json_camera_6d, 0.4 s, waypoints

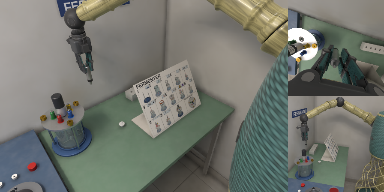R -287 -142 953, 3 80 59, 76 -41 51, 25. Base. Camera 784, -2 -80 -59
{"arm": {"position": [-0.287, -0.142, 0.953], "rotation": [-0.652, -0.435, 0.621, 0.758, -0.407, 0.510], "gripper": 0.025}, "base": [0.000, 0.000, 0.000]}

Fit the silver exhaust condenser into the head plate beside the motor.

{"arm": {"position": [-0.377, -0.144, 0.834], "rotation": [-0.652, -0.437, 0.619, 0.757, -0.405, 0.512], "gripper": 0.000}, "base": [0.000, 0.000, 0.000]}
